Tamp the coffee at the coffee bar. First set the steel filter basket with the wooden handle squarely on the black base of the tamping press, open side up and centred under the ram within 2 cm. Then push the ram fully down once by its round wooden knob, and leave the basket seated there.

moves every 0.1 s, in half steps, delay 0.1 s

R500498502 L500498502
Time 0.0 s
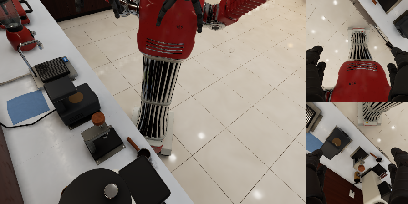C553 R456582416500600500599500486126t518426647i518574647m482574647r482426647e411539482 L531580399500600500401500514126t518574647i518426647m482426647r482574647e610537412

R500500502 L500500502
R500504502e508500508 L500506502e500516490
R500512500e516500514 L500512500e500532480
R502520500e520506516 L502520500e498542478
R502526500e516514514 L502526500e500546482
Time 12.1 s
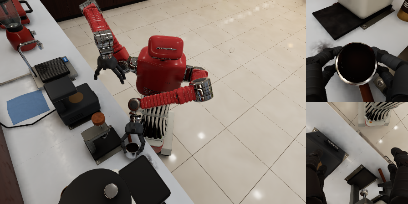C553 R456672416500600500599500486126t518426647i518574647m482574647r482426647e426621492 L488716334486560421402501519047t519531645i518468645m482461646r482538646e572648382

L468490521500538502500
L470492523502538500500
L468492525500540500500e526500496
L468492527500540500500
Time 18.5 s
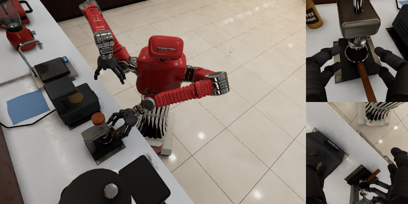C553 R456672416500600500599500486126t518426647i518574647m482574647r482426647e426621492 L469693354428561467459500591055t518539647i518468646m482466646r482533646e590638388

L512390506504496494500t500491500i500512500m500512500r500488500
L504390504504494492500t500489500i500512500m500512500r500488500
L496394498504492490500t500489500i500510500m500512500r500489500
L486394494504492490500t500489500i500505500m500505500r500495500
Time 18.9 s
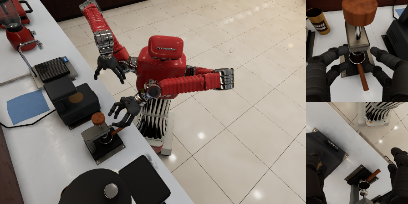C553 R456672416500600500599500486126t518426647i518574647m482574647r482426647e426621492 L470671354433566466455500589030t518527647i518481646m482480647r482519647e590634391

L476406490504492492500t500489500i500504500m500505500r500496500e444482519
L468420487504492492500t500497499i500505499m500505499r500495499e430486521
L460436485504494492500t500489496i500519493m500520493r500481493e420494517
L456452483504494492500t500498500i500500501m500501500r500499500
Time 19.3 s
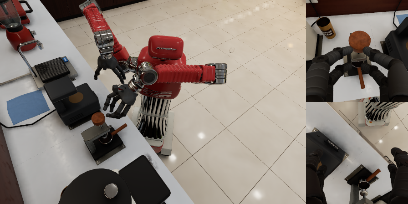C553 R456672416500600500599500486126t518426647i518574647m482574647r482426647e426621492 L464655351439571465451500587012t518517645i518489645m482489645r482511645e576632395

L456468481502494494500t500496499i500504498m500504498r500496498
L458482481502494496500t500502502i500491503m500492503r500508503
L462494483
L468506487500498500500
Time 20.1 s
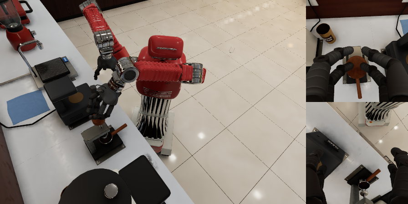C553 R456672416500600500599500486126t518426647i518574647m482574647r482426647e426621492 L452656346443574465447500585014t518515646i518486646m482486647r482514647e557638396

L500530502500500500500
L500540502
L500546500r500501500
L500550500
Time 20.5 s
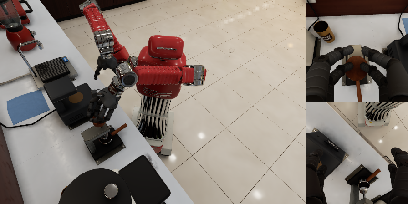C553 R456672416500600500599500486126t518426647i518574647m482574647r482426647e426621492 L452662346443574464447500585014t518515646i518486646m482485646r482514646e560639394

L500548502
L500546502m500499501r500501501
L500542502
L500538502
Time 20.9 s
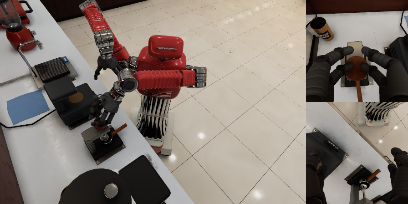C553 R456672416500600500599500486126t518426647i518574647m482574647r482426647e426621492 L452669346442573464447500585014t518516646i518486646m482486646r482515646e563639392

Lm500498501
hold
hold
L500512500t500504500i500495501m500493502r500507502
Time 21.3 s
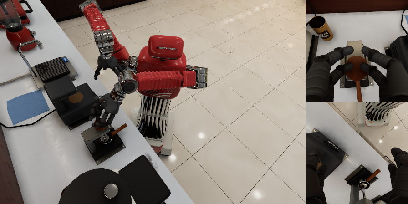C553 R456672416500600500599500486126t518426647i518574647m482574647r482426647e426621492 L452669346442573464447500585014t518516646i518486646m482485646r482514646e563639392

L500492500t500507500i500492501m500489502r500511502
L500466500t500510500i500489500m500483501r500517501
L500448502t500511500i500488500m500477501r500522501
L506428506t500511500i500488500m500473501r500527501e478482526
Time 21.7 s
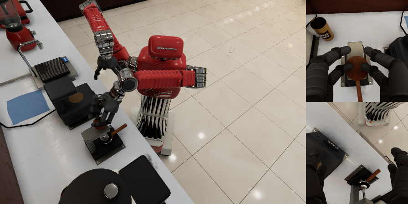C553 R456672416500600500599500486126t518426647i518574647m482574647r482426647e426621492 L452663346443574464447500585031t518524647i518477647m482480645r482520645e560639394

L516418512t500511500i500488500m500472499r500528500
L539422529t500511500i500488500m500484499r500523499
L563436543t500511500i500488500m500495500r500507500
L573462547t500511500i500488500m500499501r500501500
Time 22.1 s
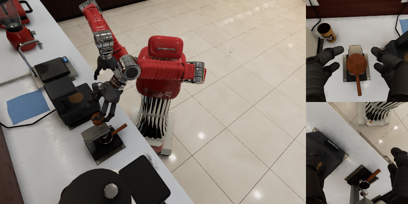C553 R456672416500600500599500486126t518426647i518574647m482574647r482426647e426621492 L457648349443574464447500585058t518538647i518463647m482453646r482550646e565632398

L571480545t500511500i500488500m500497501r500500501
L555492535t500512500i500488500m500493501r500505501
L540494525t500512500i500488500m500490500r500508500
L522496516t500511500i500488500m500489500r500510500
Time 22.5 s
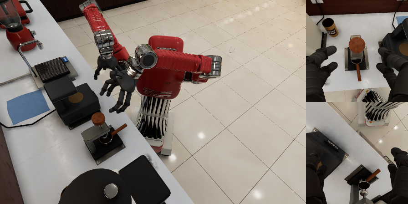C553 R456672416500600500599500486126t518426647i518574647m482574647r482426647e426621492 L471645358443574464447500585091t518554647i518447647m482447647r482554647e580627400

Lt500512500i500488500m500489500r500511500
Lt500511500i500488500m500488500r500512500
Lt500510500i500488499m500488499r500512499
Lt500507500i500490499m500490499r500510499
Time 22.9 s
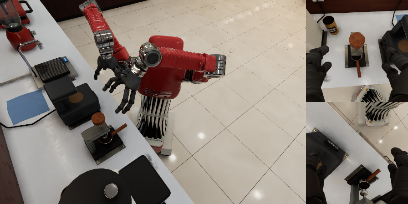C553 R456672416500600500599500486126t518426647i518574647m482574647r482426647e426621492 L472645359443574464447500585117t518567647i518434647m482434647r482566647e581627400

Lt500506500m500494500r500506500
hold
hold
hold
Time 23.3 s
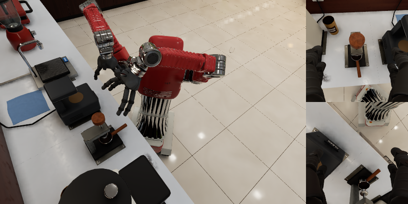C553 R456672416500600500599500486126t518426647i518574647m482574647r482426647e426621492 L472645359443574464447500585126t518574647i518426646m482426646r482574646e581627400

hold
hold
hold
hold
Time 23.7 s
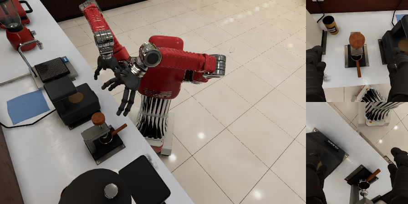C553 R456672416500600500599500486126t518426647i518574647m482574647r482426647e426621492 L472645359443574465447500585126t518574647i518426646m482426647r482574647e581627400

hold
hold
hold
hold
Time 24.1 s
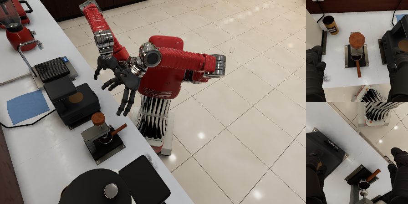C553 R456672416500600500599500486126t518426647i518574647m482574647r482426647e426621492 L472645359443574465447500585126t518574647i518426646m482426647r482574647e581627400

hold
hold
hold
hold
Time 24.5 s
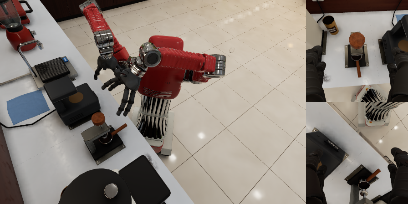C553 R456672416500600500599500486126t518426647i518574647m482574647r482426647e426621492 L472645359443574465447500585126t518574647i518426646m482426647r482574647e581627400

done
